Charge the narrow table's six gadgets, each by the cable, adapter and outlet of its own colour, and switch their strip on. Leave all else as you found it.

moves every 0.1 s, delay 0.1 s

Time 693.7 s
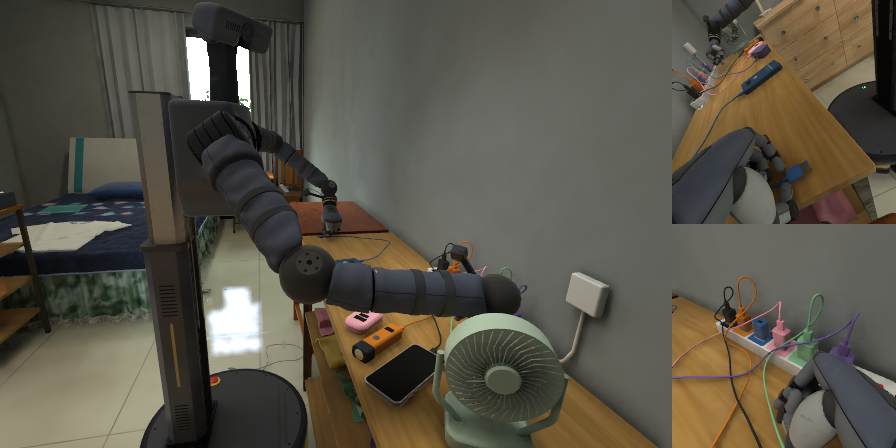C516 R573600417468579553585500553000t521544580i517548625m506543575r490540566l479535561e490556376 L494610584490599495475503597006t517468606i518438607m506457574r490460566l479461560e434516617

hold
hold
Lt500495500i500504500
hold
Li500505500
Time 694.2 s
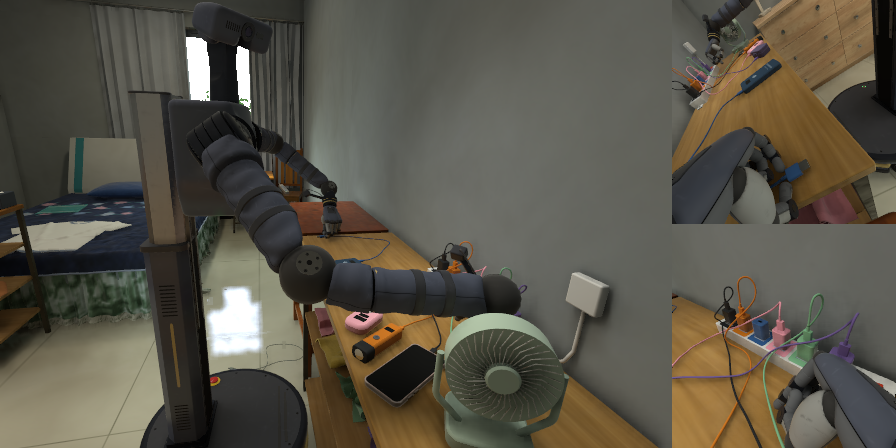C516 R573600417468579553585500553000t521544580i517548625m506543575r490540566l479535561e490556376 L494611584490599495475503597001t517465606i518441608m506457574r490460566l479461560e434516617

Li501505500
Li501505500
Lt500502499i500501499
Lt501496497i501505497m500500498r500500498l500500498
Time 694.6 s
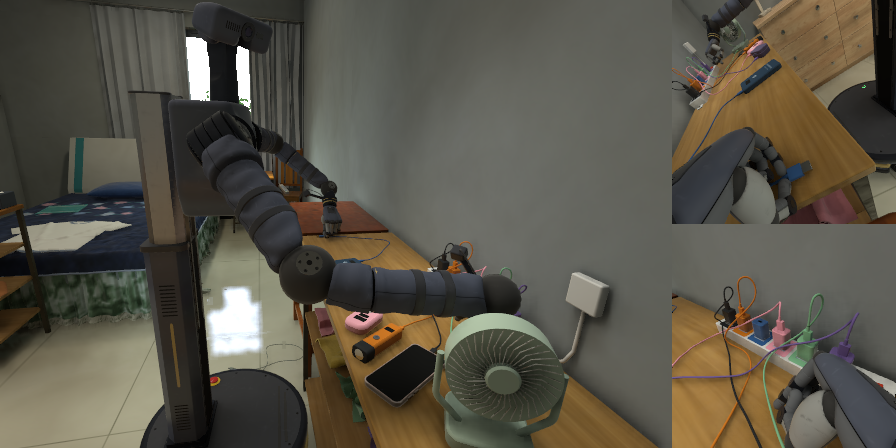C516 R573600417468579553585500553000t521544580i517548625m506543575r490540566l479535561e490556376 L494611584490599495475503597000t517463606i519445608m506457574r490460566l479461560e434516617

Lt501493496i501507496m500500497r500500497l501500497
Lt501493497m500500497
Lm500500497r500500497l501499497
Lt500494497i501506497m500500497r500500497
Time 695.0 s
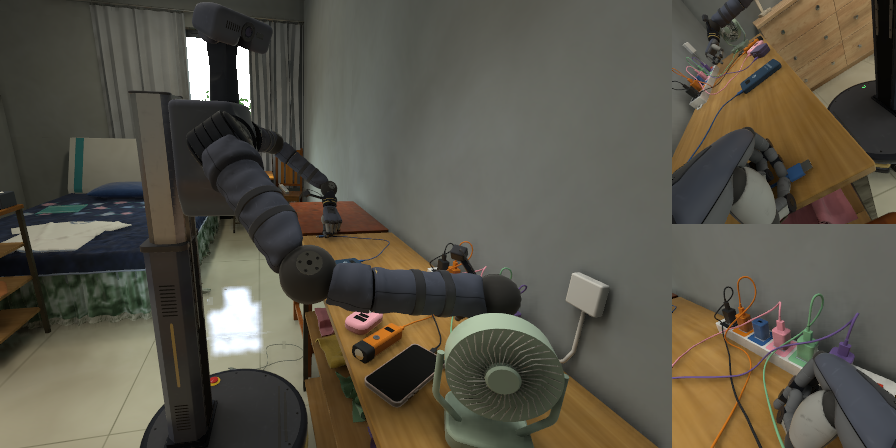C516 R573600417468579553585500553000t521544580i517548625m506543575r490540566l479535561e490556376 L494611584490599495475503597000t518462605i519447607m506457571r490460563l479461557e434516617

Lm500500497l500500498
Lt500493497i501507497m500500497r500500497l500500498
Lm500500497l500500498
Lt501492496m500500497r500500497l500499498
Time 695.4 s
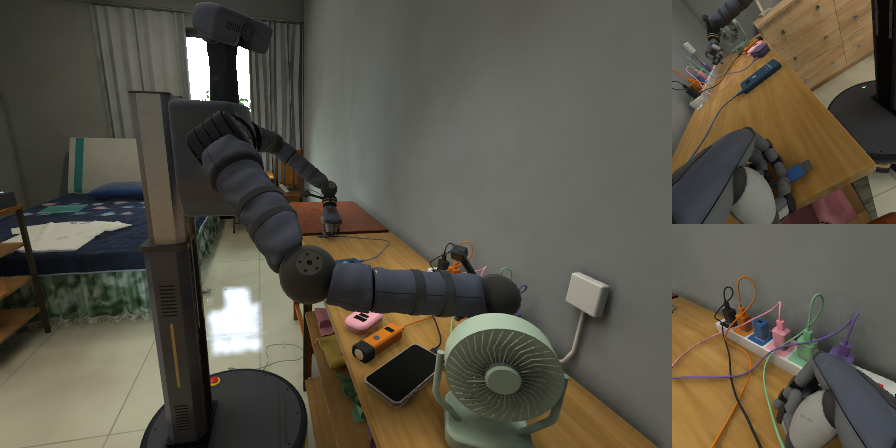C516 R573600417468579553585500553000t521544580i517548625m506543575r490540566l479535561e490556376 L494611584490599495475503597000t518462605i519447607m506456568r491460560l479460554e434516617

Lt501491496i502508496m500500497l500499498
L500499500i502508495m500500497r499499498
L500496500i501509495m500499498l500499498
L500492500t501490495m500499498
